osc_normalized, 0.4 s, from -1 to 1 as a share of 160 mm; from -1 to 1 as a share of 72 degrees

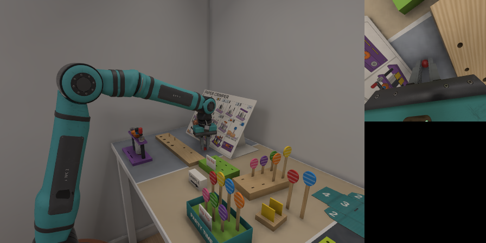R 747 -158 824, 0 0 -100, -82 58 0, 17. Base. Camera -48 -721 1281, 71 63 -31, 66 -75 -4

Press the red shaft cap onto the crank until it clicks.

[-0.038, 0.038, 0.405, 0.001, 0.001, 0.011, 0.82, 0.000, 0.000, 0.000]
